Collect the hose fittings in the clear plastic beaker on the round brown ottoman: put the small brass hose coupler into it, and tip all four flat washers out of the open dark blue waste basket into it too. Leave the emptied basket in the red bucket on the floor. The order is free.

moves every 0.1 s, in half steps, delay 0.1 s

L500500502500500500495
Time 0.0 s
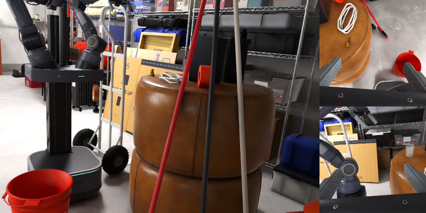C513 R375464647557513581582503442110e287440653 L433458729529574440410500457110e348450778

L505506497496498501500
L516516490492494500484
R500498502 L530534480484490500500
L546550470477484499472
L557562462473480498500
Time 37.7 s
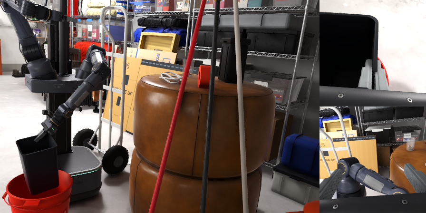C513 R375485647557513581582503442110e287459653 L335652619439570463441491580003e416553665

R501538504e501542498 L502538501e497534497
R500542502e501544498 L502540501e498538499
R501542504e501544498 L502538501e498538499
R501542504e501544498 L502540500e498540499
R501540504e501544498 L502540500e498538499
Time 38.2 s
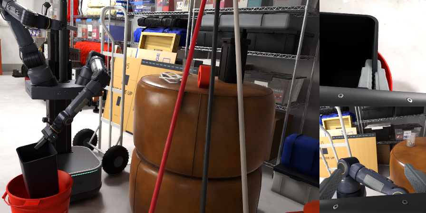C513 R375496647557513581582503442110e287470653 L335663619439570463441491580003e416564665

R500538502e501544498 L500538500e498538499
R501542504e501544498 L500538500e498538499
R501544504e501544498 L500540502e498540499
R501542504e500544498 L502540501e498538499
R501538504e500542498 L502536500e497534497
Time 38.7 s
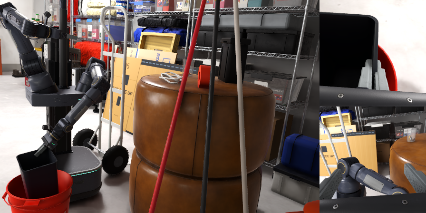C513 R375507647557513581582503442110e287482653 L335675619439570463441490580003e416575665

R501540504e500542498 L502538500e495536497
R500540502e501542498 L500538500e495536497
R500540502e502542500 L500538500e497538497
R500542502e501544498 L500540500e498540499
R501542504e500546498 L502542501e498540499
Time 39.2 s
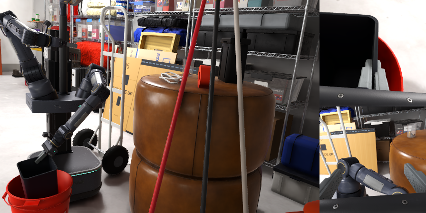C513 R375517647557513581582503442110e288492653 L335685619439570463441491580003e416586664

R501544504e500546498 L502542501e498542499
R499542504e500544498 L502540500e498540499
R499542504e500544500 L502540500e495538497
R500540502e502544500 L502540500e495538497
R500540502e501544498 L502538500e497536497
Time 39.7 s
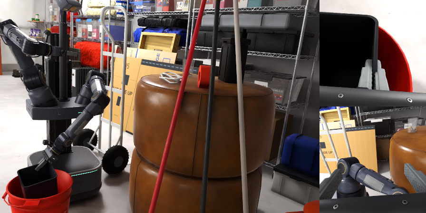C513 R375529647557513581582503442110e287504653 L335697619439570463441490580003e416597664

R501544504e501544496 L500542500e498542499
R501544504e501544498 L500540500e498540499
R500542502e501544498 L500540500e498538499
R500540502e501544498 L502538500e497536497
R501540504e500544498 L502540501e497536497
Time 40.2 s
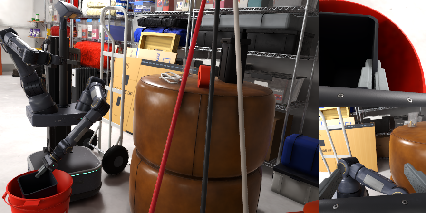C513 R375540647557513581582503442110e287515653 L335708619439570463441490580003e416609665

R501542504e500544498 L502540500e497538497
R500542502e501544498 L500540500e498540499
R500540502e502544500 L500538500e495536497
R501532504e500544500 L502532500e494526493
R501524504e500536500 L502522500e494516493
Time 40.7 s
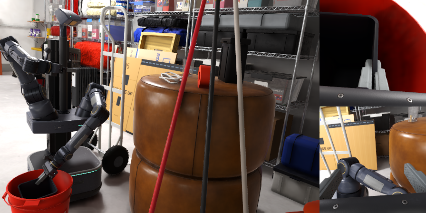C513 R375551647557513581582503442110e287526653 L335719619439570463441490580003e416619664

R500518502e500526500 L502516500e495512495
R500512502 L500508500e495510497
Le498504499
Le498500499
Le493498498
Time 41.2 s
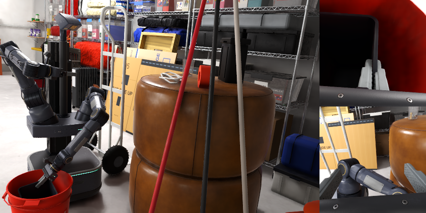C513 R375554647557513581582503442110e287530654 L335722619439570463441491580003e416621664

Le493498498
Le498498499
hold
L502498500
L502500500500500500537
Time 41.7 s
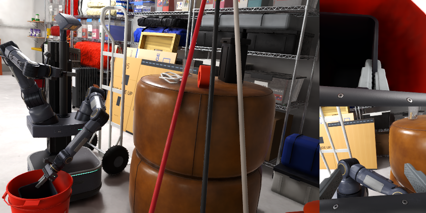C513 R375554647557513581582503442110e287530653 L335722619439570463441490580003e416621664

hold
hold
hold
L500498500
hold
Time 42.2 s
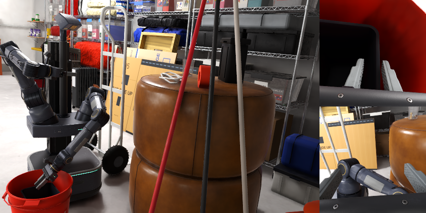C513 R375554647557513581582503442110e287530653 L335722619439570463441490580040e417622664

L500494502
L503480503
L505464505500500500504
L508448506
L510434508500500500514
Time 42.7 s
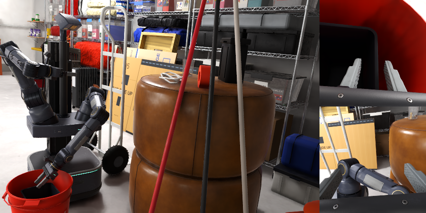C513 R375554647557513581582503442110e287530653 L336717619439570463441490580040e416614663

L514420509
L517414512500500500513
L518412514
L517420512500502500505
L513438509
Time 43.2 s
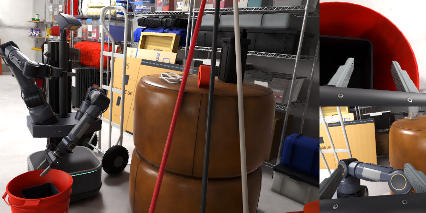C513 R375554647557513581582503442110e287530653 L340696622439570463441491580070e419591664

L508462506
L503482503
hold
hold
hold
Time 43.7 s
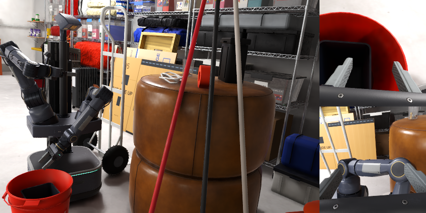C513 R375555647557513581582503442110e287530653 L341690623439570464442490581071e421587666

hold
L502500501
hold
hold
L500500500
hold
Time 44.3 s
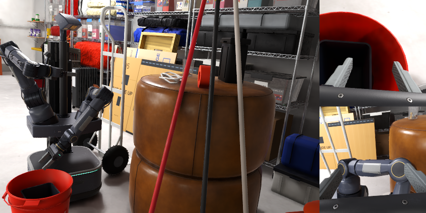C513 R375554647557513581582503442110e287530653 L342690623439570464442490581071e421588666

hold
hold
hold
hold
hold
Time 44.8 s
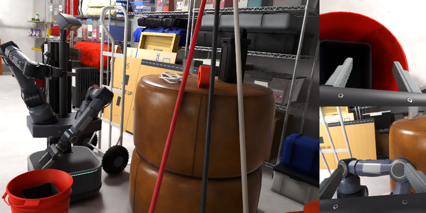C513 R375554647557513581582503442110e287530653 L342690622439570464442490581071e422588666

hold
hold
hold
hold
hold
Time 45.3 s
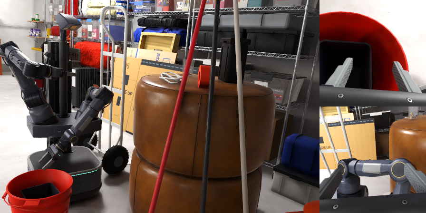C513 R375555647557513581582503442110e287530653 L342690622439570464442490581071e422588666

done
